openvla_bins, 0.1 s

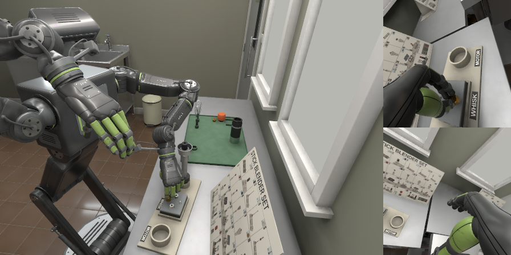R -181 28 488, -4 86 51, 92 23 -32, 96, tips 15 -12 123, 21 106 124, 4 106 125, -13 107 122, -28 104 102. L -88 248 840, -4 86 51, -35 -49 80, 3, tips 14 -38 125, 23 -56 125, 7 -56 126, -10 -40 66, -21 -39 60. Base. Camera 721, 3 -86 -51

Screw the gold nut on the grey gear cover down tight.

128 128 128 128 128 128 255 128 128 128 128 128 128 128 128 128 128 128 128 128 128 128 128 128 128 129 101 111 13 128 128 128 128 128 128 128 128 128 128 128 128 128 128 128 128 128 128
